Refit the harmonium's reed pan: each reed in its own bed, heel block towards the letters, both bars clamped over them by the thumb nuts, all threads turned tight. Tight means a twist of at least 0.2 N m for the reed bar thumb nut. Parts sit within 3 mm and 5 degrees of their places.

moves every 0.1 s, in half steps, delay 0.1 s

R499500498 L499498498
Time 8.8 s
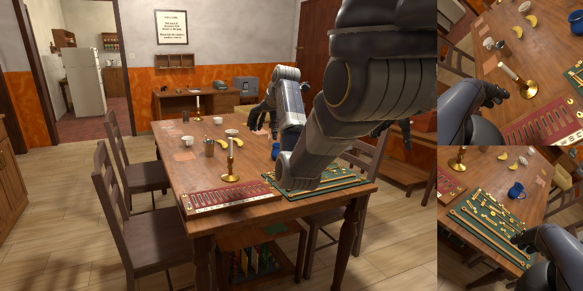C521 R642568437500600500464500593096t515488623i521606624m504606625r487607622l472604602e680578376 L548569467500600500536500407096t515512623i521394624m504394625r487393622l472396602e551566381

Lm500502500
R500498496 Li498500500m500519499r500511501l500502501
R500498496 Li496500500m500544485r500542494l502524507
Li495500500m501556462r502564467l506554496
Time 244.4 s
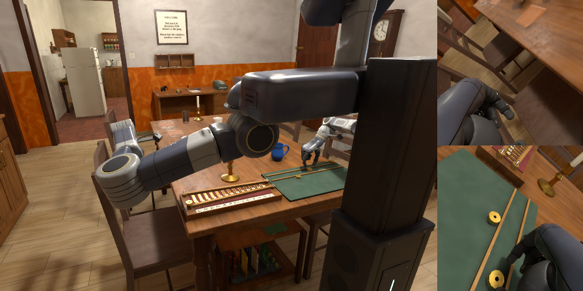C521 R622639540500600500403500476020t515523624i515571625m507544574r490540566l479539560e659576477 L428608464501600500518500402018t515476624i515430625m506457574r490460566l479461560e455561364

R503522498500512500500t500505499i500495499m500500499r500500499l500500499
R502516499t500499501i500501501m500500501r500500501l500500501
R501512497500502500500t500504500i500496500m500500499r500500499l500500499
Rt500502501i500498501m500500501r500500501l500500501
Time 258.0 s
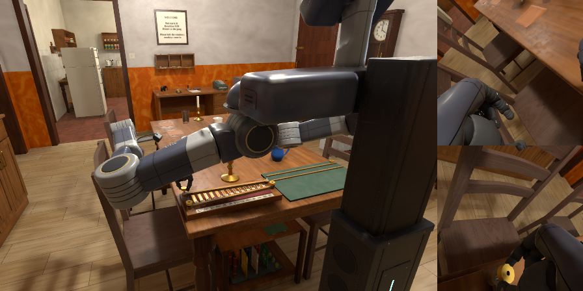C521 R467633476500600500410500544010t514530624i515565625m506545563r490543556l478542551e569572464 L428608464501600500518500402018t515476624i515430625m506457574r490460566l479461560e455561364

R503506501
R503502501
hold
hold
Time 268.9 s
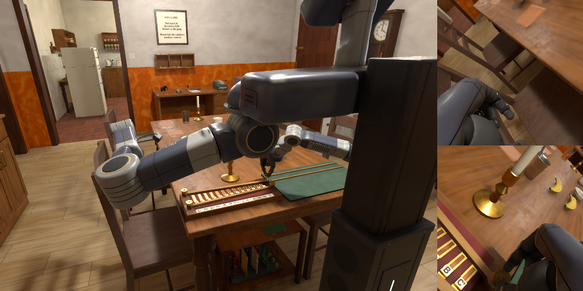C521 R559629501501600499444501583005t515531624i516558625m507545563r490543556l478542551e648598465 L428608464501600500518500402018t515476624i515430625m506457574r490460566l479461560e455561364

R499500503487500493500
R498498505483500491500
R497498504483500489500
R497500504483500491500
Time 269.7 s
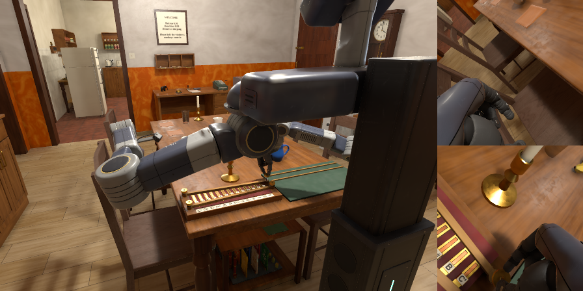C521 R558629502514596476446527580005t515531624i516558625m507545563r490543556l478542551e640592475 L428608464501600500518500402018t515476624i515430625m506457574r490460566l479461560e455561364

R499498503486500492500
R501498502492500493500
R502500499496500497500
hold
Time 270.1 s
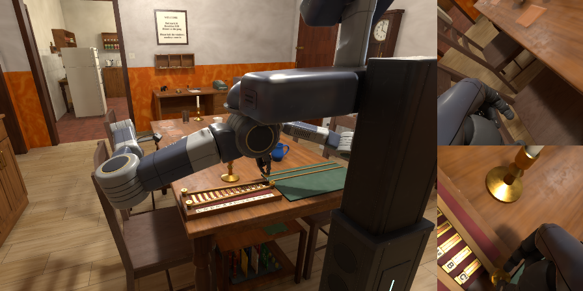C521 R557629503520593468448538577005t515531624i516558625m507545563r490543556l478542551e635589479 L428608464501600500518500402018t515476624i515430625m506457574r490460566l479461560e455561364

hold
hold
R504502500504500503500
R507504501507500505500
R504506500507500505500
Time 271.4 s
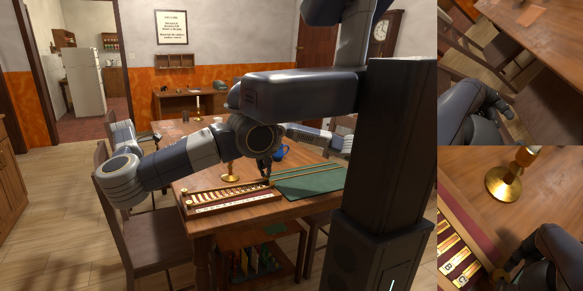C521 R558633503516595472447532579003t516533623i516557625m507545563r490543556l478542551e638591476 L428608464501600500518500402018t515476624i515430625m506457574r490460566l479461560e455561364

Rt500508498i502488496
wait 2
Rt500505498i502491496m500500501r500500501l500500501
R505502497t499497500i500500499m499500503r500498504l500500503
R504500495t499488501i499510500m500497507r500498507l501498506
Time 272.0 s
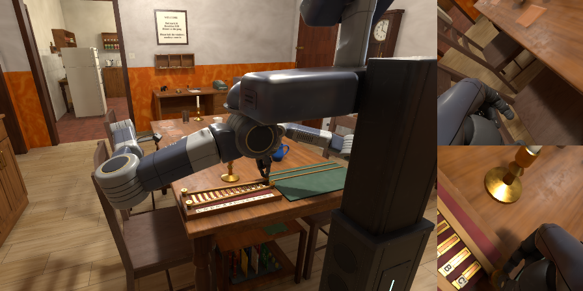C521 R557633503516595472447532579000t516537623i516557625m507545563r490543556l478542551e638591476 L428608464501600500518500402018t515476624i515430625m506457574r490460566l479461560e455561364

Rt499485502i499514501m500497508r500498508l501498507
R503496498t499487502i499514501m500499507
R502492499i499507501r500499503l500499503
R502486499504500503500t500498500r500500502
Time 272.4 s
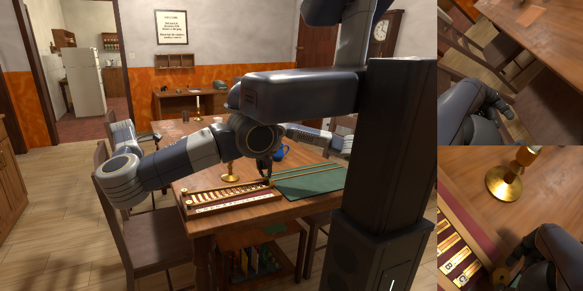C521 R558633503516595472447532579019t515523624i515571625m507543572r490541565l479540558e639591476 L428608464501600500518500402018t515476624i515430625m506457574r490460566l479461560e455561364

R502480499509500504500i500499500m500501502r500500501
R505480497516500507500
R506480494521500513500
R506480494525500516500
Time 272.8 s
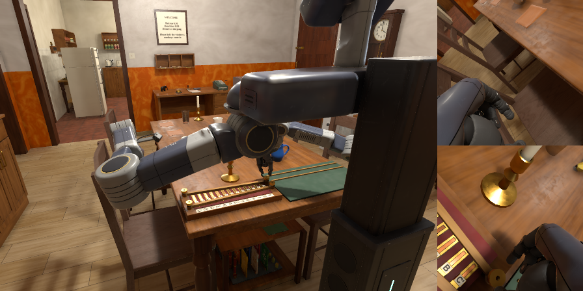C521 R558629503511598481446522581020t515523624i515572626m507544574r490540566l478539559e642593473 L428608464501600500518500402018t515476624i515430625m506457574r490460566l479461560e455561364

R503482494527500515500e530516472
R502486495520500512500
R503492496514500508500
R503496498
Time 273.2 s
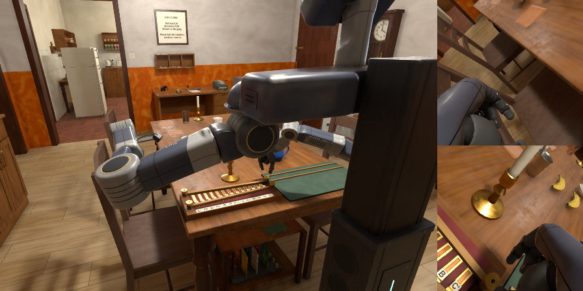C521 R558625503501600498444502583020t515523624i515571626m507544574r490540566l478539559e647596468 L428608464501600500518500402018t515476624i515430625m506457574r490460566l479461560e455561364

hold
hold
hold
Lt500501500i500498500
Lt499508502i499490502
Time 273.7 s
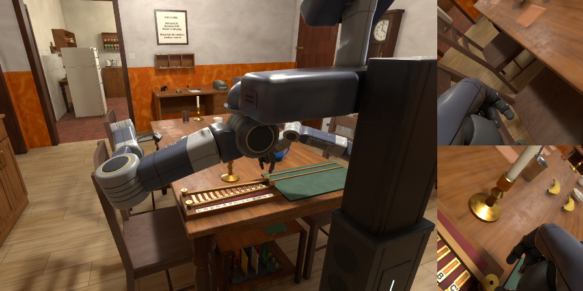C521 R558625503500600500444501583020t515523624i515571626m507544574r490540566l478539559e647596468 L428608464501600500518500402018t515476624i515430625m506457574r490460566l479461560e455561364

Lt499521502i499478502
Lt500530500i500470499
Lt501527497i501476496
Lt501517496i501486496
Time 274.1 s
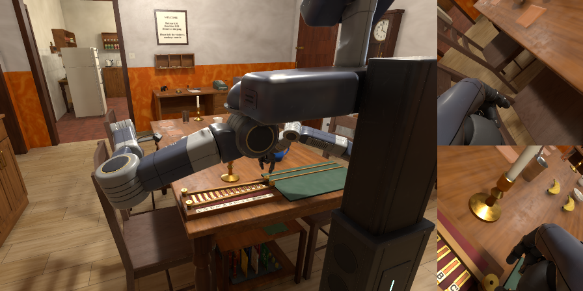C521 R558625503500600500444501583020t515523624i515571626m507544574r490540566l478539559e647596468 L428608464501600500518500402060t515504625i515401626m506456575r490460566l479461560e455561364

Lt500508498
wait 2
Ri500501500
Rt499494501i499508501
Rt499482502i499520501
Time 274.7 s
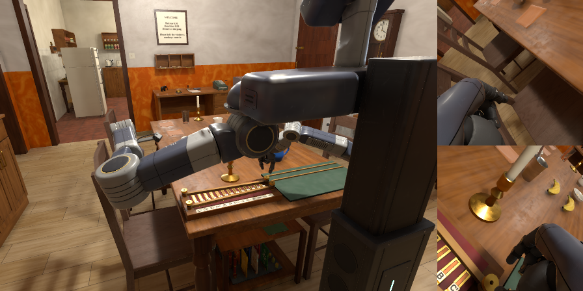C521 R558625503500600500444501583020t515523624i515572626m507544574r490540566l478539559e647596468 L428608464501600500518500402070t515512623i515398625m506456575r490460566l479461560e455561364

Rt500475501i500525500
Rt501474499i501523498
Rt501480497i501516497
hold
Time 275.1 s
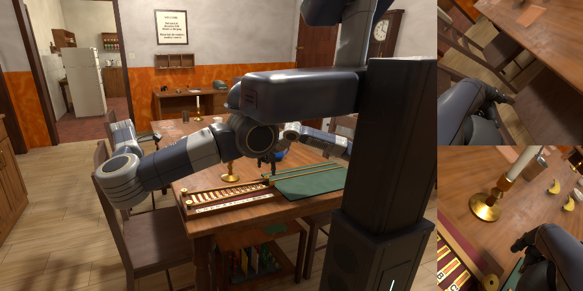C521 R558625503500600500444501583062t515495625i515600625m507544575r490540566l478539559e647596468 L428608464501600500518500402070t515512623i515398625m506456575r490460566l479461560e455561364

hold
hold
R502500499501498502500t500501500i500499500 L505500497t500497501i500499500
R503500496501486502500 L518506495501502502500i500498500
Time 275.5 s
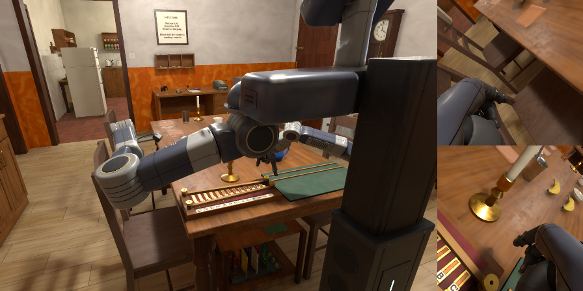C521 R558625503500600500444500583072t515488623i515605624m507544575r490540566l478539559e648596467 L428608464501600500518500402070t515512623i515398625m506456575r490460566l479461560e455561364

R505502493500472500500t500505501i500497501 L535514492501504502500t500492501i500504500
R506504490500452500500i500496501 L557528487500508500500t500493501e512514480
R506508485500432500500t500508501i500492501 L577540482500512500500t500490500i500508500e517520472
R507508484500422500500t500506502i500493502m500500499 L591548479500514500500t500490498i500506499e522528469
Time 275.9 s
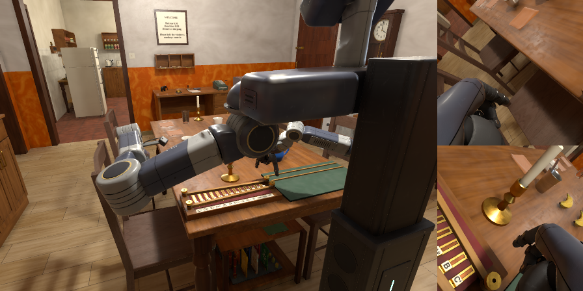C521 R558626501500600500427500569067t516492624i515602625m507544575r490540566l479539559e652594467 L435612462500600500515500401060t515505624i515404627m506456575r490460566l479461560e457563361

R509508483498418501500t500510502i500491502m500500497r500500498l500500498 L596550479500514500500t500490494
R506508483499416503500t499504500i500496500m500499500r500500501l501500500 L596552479500514500500t500489488i500507490
R506508483499414503500t499505499i500494498r500500501l500500501 L596552479500514500500t501489484i500510484
R506508483500414500500t500504496i500495493m500500502 L587548479500514500500t501489487i501510483
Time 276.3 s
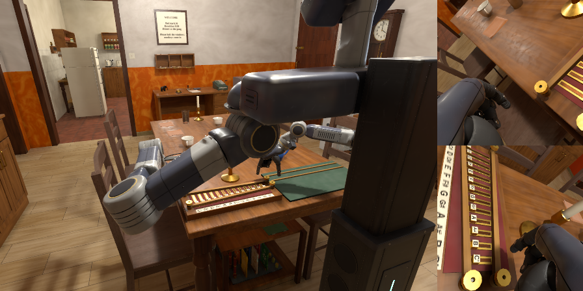C521 R559629498500600500400500505051t515501626i515592626m507543573r490540565l479539559e658583474 L458625457500600500503500400039t515490616i515415622m506456575r490460566l479461560e464573353

R506508483500416500500t500508491i500491487 L574544481500512500500t500494493i501510490e520522487
R505510481498416501500t500509486i500496492 L552534487500508500500t500497498i501504497
R505510481498414501500t499506490i500494489 L530522492t500496499i500503499
R504508482500414500500t500504491i500496492e439476539 L514512497500502500500t500498499i500501499
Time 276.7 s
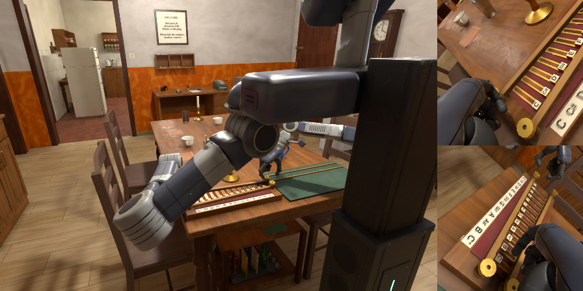C521 R561631494500600500418500443037t515511615i515583615m507544575r490540566l478539560e648580481 L472634454500600501495501400026t516482607i516425608m506456575r490460566l479461560e468577350

R505508484500416500500t501506494i501492493e435474536 Lt500496499i500504498m501500498r500500498l500499499
R505510484500422500500i501496497e436480529 Lt500501500i500501500m501500500r500499500l500499500
R506512485500432500500t501504497i501496499e443484520 L501498497t500498500i500504500m500500499r500500499l500500499
R506512490500454500500t501504499i501496500e459488513 Lt501499501i500501501m500500501r500500501l500500501
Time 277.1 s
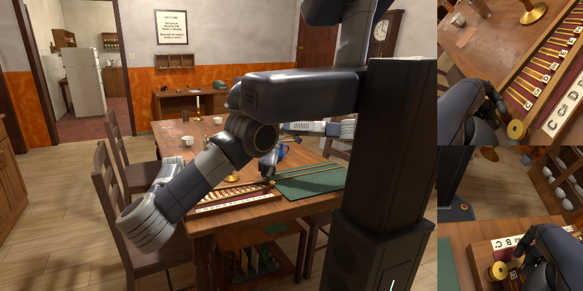C521 R561633490500600500467500406028t516517607i516576607m507544575r490540566l478539560e635575488 L473635454500600500495500400022t516479606i517427607m507457574r490460565l479460559e468577350

R503510494500474500500t500502499i500499500m500500499 Lt500499500i500502500l500501500
R503506496500488500500t500504499i500497499m500500498r500500498l501500498 Lt501500500i500499500
Rt500501500i500499500m499500500r500499500l501500500
Rt500501500i500496500m500500499r500500499l500500499
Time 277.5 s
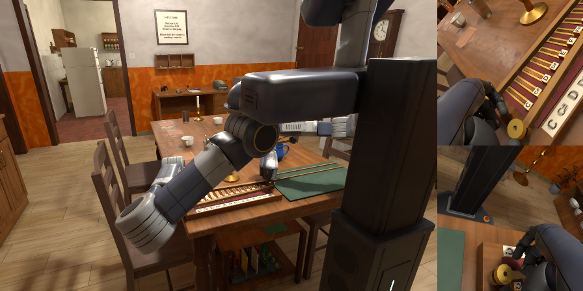C521 R562635489500600499484499401023t516521606i517573607m507544573r490540565l479539559e632574489 L473635454500600500495500400020t517478606i517429607m506456574r490460566l479461559e468577350

Rt500501501i500500501m500500501r500500501l500500501
Rt500501500i500498500
Ri500501500
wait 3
R503512498t500501500i500498500 L504512500500514500500t500499500i500501500
R503524496502502499500t500504499i500496499m500500498r500500498l500500498 L506522499500528500500t500496499i501504499m500500498r500500498l500499499
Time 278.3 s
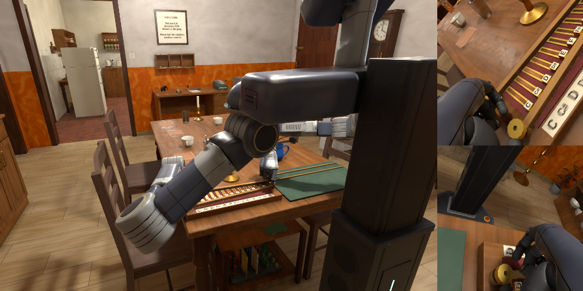C521 R562635489500600499484499401021t516522606i517571607m506544574r490540566l479539560e632575488 L473635454500600501493501400021t517478606i517428607m506456574r490460566l479461559e467577351

R501518497502504499500t500501500i500499500m500499500r500500499l500500499 L503516498500532500500t500499500i500501500m500500499r499500500l500499500
R502504499501504502500m500500501r499500500l501500500 L502504499500530500500t500496499i500503499m500500498r500500499l500499499
Rt500499501m500500501r500500501l500500501 L503498501500530500500t500501501i500499501m500500501r500500501l501500501
R502500499500502500500t501503501i501496501 L503498498500530500500t500498501i500503501
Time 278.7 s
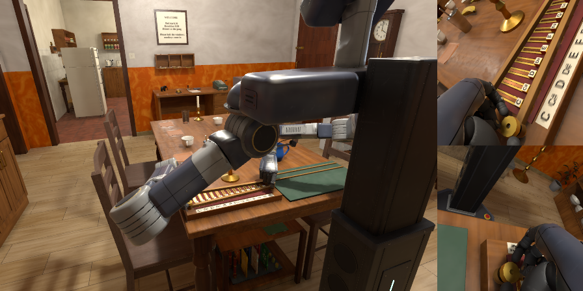C521 R562638489500600500482500402018t517524606i517570607m506543574r490540565l479539559e632576488 L474639454500600500470500405016t517475606i517431607m506456573r490460565l478460559e464574354

Rt501504500 L502498499500518500500t500497501i500504501
Rt501505500i501495500 L502498499500506500500
Ri500495500 Lt501496500i501505500
Rt500498500i500495500 Lt500502500i501505500
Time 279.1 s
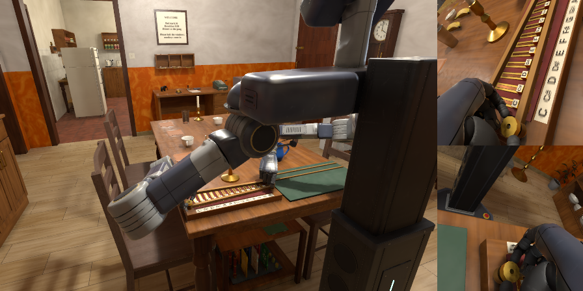C521 R562639489500600500481500402013t517527607i518565608m506544574r490540566l478539560e632576488 L474639454500600500459500409013t517474607i517434608m506456574r490460566l479461559e463573355

Ri500499500 Li501505500
Rt500502498i501498498m500500499 Lt500498499i500502499
Rt500506498i501496497m500500497r500500497l501500498 Lt500494498i500504497m500500497r500500497l500500498
R502498499500508500500t500507498i501494497 L501500497500506500500t501492497i501505496
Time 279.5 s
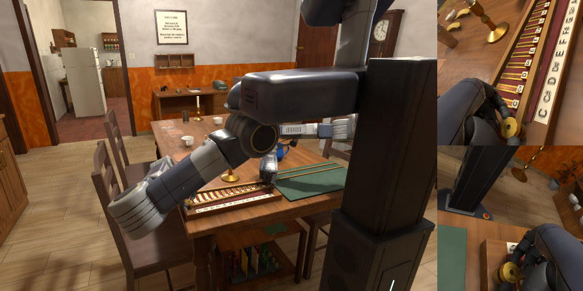C521 R562639489500600500481500402013t517525607i518564608m506544574r490540566l478539560e632576488 L474638454500600500459500409013t517475607i518437608m506456574r490460566l479461559e463573355

R503498501500546500500m500500497r500500497l501501497 L502498499500538500500i501506497m500500497r500500497l501500497
R503500501500586500500t501507498i501492497m500500497r500500497l501500497e579528465 L504498500500572500500t500493498i501508497m500500497r500500497l501500497
R503500501501604502500m500500497r500500497 L506498499500586500500m500500497r500500497
R504500500501608502500m500500497r500500497l500500498e589536439 L507498501500592500500m500500497r500500497l500500498e469490584
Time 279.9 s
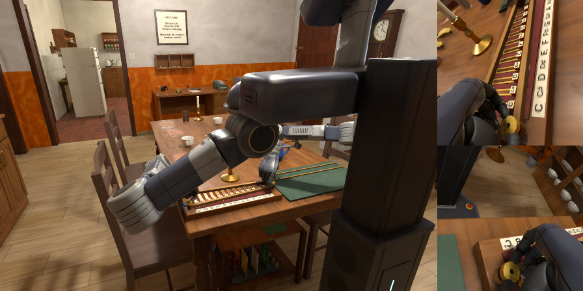C521 R562639489501600500440501420011t517528607i518564608m506544570r490540562l479539556e646582481 L474639454500600500429500430010t518472607i518436608m507456570r490460562l479461556e459573365

R504500500500608500500m500500497r500500497l500500498 L506500499500592500500m500500497r500500497l500500498
R504500500500606500500 L506500499500590500500e478482592
R504500500500600500500m500500497r500501497l500501498 L506500499501586502500m500500497r500499497l500499498
R505502497500596500500 L505500497501582502500
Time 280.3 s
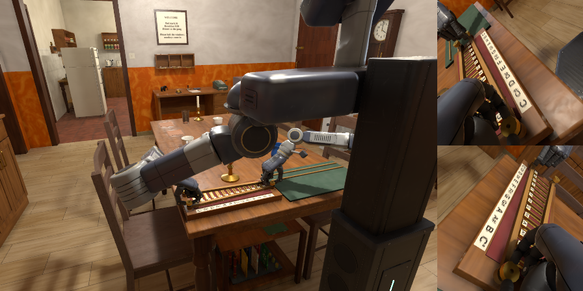C521 R562639490501600500401501490011t517528607i518564608m506544566r491540559l479539554e661589467 L475638454500600500400500492010t517472607i518437608m507456566r490460559l479461554e454569384

R504502495500596500500e496566422 L505500497500582500500e496478583
R503500496502598499500m500501498r499501499l500501499 L505500497498584501500m500499498r499499499l500499499
R503500498502584499500t501504498i501495498m500501499r500501499 L503500498498570501500t500496498i501505498m500499499r500499499
R502500499502546499500t500501500i500499500m500500501r500500501l500499500 L503500498500536500500t499499500i500501500m500500501r500500501l500500501
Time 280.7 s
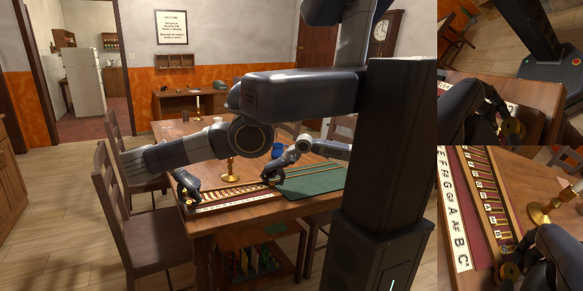C521 R563639490500600499419500559011t517528607i518564608m506544564r490541557l479541552e656604449 L475638454501600500415501552011t518472607i518437608m507456564r490459557l479459552e454566400

R501500497502496499500t500499500i500501500r500499501l500499501 L503500498501494502500t499501500i500499500r500501501l500501501
R501502497501444497500t500497501i500503500m500499501 L502500499501446502500t499503500i500497500m500501501e495506457
R501502497499412498500t500496499i500504499 L500502500501412502500t499504500i499496499
R500500500500404500500t499494501i499506500m500500501r500500501l501500501 L499502498499402503500t499506500i499493499m500500501r500500501l501500501
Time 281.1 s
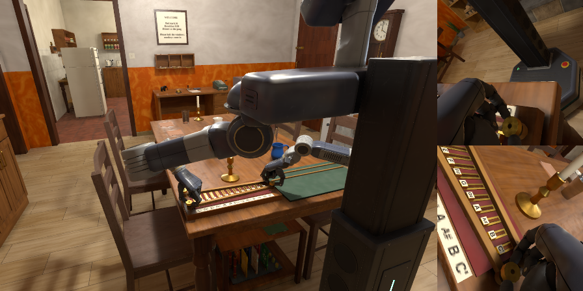C521 R563639490501600500411501545014t517526608i518566608m506544565r490541558l478540553e661596458 L475638454501600500407500536014t517474607i518435608m507456565r490460558l478460553e453568392

R500498500500402500500t499497499i499505500m500500505r500500502l500500503e499432581 L499500498500400500500m500500505r500500502l500500502e508522404
R499498498500402500500t500499499i499503500m500500506r500501504 L496498497500400500500t500501499i500497500m500500506r500499505
R498498497498400501500m500500506r500500504l500499502 L496498497500400500500t500498499m500500506r500500504e523516402
R499498498498398501500m500500505l500500502 L497500499501400502500m500500505l500500502
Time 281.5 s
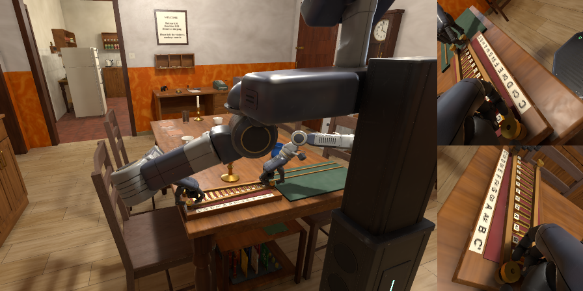C521 R562639490501600500404501472020t516522607i517571608m506543570r490541561l478540555e656583475 L475639454500600499408500462021t517479607i517429608m507457570r490460561l478460555e457572371

R501500497499400503500t500501500i500499500r500500502 L499500498501400502500r500500502e530506414
R500500496499404503500r500500502l501500502 L499498498503404501500r500500502
R501498497500414500500r500500502l501500502 L500498496503414501500r500500502l500500502
R501498497500422500500r500500502e424470536 L503498496500422500500r500500502
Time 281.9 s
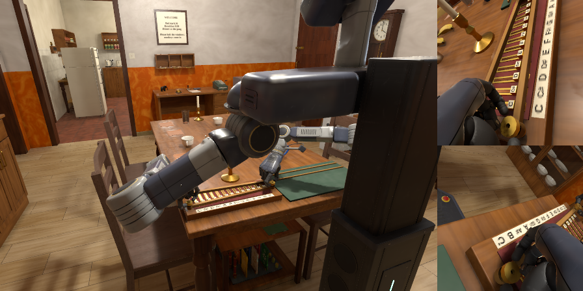C521 R562639489500600500449500414019t517523606i517570608m506543574r490541564l478540557e640578485 L474639454499600500458499409019t517477607i517429608m507457574r490460564l478460556e463572354

R501500497500442500500t501505500i501495500r500500502l500500502 L502496499502442499500t500496500i500505500l501501503
R502500499500474500500 L502496499502472499500
R504500500502494499500i501495500 L502498499t501496500i501505500
Rt500498500i501495500 L502500499t501497500i501505500
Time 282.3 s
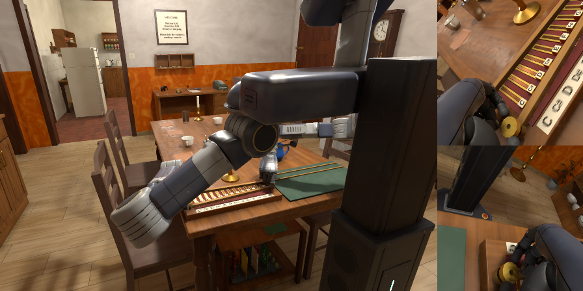C521 R562639489500600500481500402014t517526607i518566608m506543574r490541566l479539559e632575488 L474638454500600500492500400014t517474607i517433608m507457574r490460566l479461559e466575351

Ri500495500 Lt500502500i501505500
Rt500498500i500499500 Li500505500
Rt500503499i500498498m500500499r500500499l500500499 Lt500500499i500501499
Rt500506498i501496497m500500497r500500497l500500497 Lt500496498i500503497m500500498r500500498l500500498
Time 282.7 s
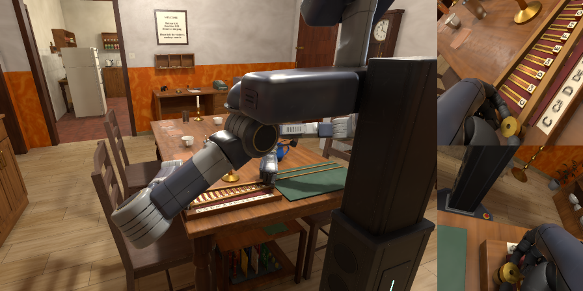C521 R562639489500600500481500402014t517524607i518563608m506543574r490541566l479539560e632575488 L474639454500600500491500400013t517475607i518437608m507457574r490460566l479461560e466575351

Rt500507498i501494497l501500497 Lt501492498i501505497m500500497r500500497
R502498499m500500497r500500497 Li501506497m500500497l501500497
R502498499500518500500t500506498i501492497m500500497r500500497l501501498 L503498498500518500500i501507498m500500497r500500497l501499497
R502500499500548500500m500500497l501500498 L503500498498550501500t500494498i501508497m500500497r500500497
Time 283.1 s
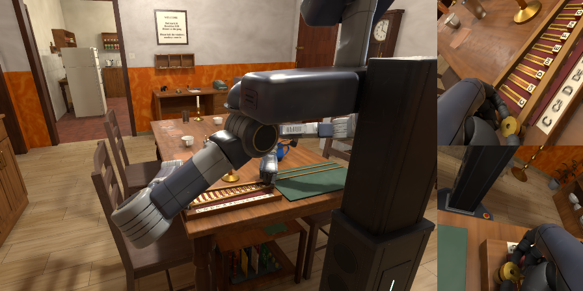C521 R562639489500600500479500402011t517528607i518563608m506544570r490541563l479539557e634576488 L474639454500600500489500401011t517472606i518436607m507457571r490460563l479461557e465573352

R502500499500568500500m500500497r500500497l500500498e563522474 L503500501498570501500m500500497l500500498
R503500501500580500500t501506497m500500497r500500497l500500498 L503500501500580500500m500500497r500500497l500500498e478500547
R503500501501590502500 L504500500502590499500
R503500501501596502500m500500497r500501497l500501498e576528446 L504500500502596499500m500500497r500499497l500499498
